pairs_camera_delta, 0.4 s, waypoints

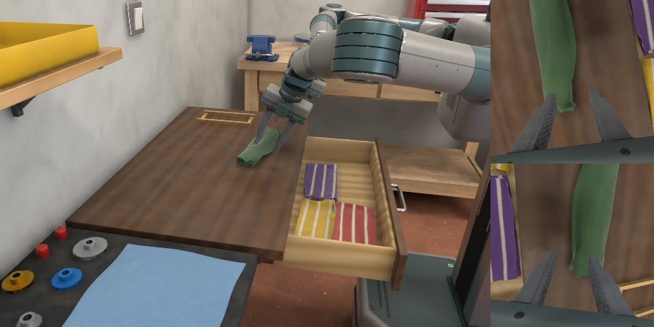R 131 -135 1303, -36 82 44, -87 -46 14, 50. L 63 -56 1144, -32 72 61, 88 47 -9, 50. Base. Camera 1333, 1 -89 -45

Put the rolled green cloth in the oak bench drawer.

R: position x=-35 y=-3 z=+6 rotation rx=-6.2 ry=+4.0 rz=-11.0 grip=+11 | L: position x=-29 y=-9 z=+20 rotation rx=-2.8 ry=+6.5 rz=-10.9 grip=+10 | base forward=+0 left=+0 turn_left=+0.0
